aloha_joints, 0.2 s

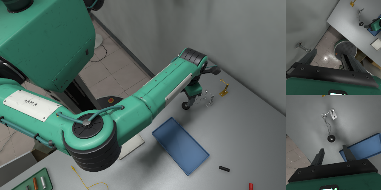R joints 94 1 -105 80 -84 76 -148, 569 114 110, 0 0 -100, 72 -69 0, 62. L joints 2 127 16 120 131 -85 33, 402 377 402, 0 0 -100, 0 -100 0, 110. Torso joints 625. Camera 651 -267 744, -34 42 -84, 88 46 -12
[0.035, 2.221, 0.279, 2.102, 2.281, -1.481, 0.582, 1.00, 1.637, 0.010, -1.827, 1.391, -1.461, 1.335, -2.587, 0.56, 0.625]

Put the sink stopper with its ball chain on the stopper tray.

[0.036, 2.222, 0.280, 2.103, 2.281, -1.481, 0.582, 1.00, 1.599, -0.015, -1.840, 1.345, -1.485, 1.309, -2.653, 0.56, 0.625]
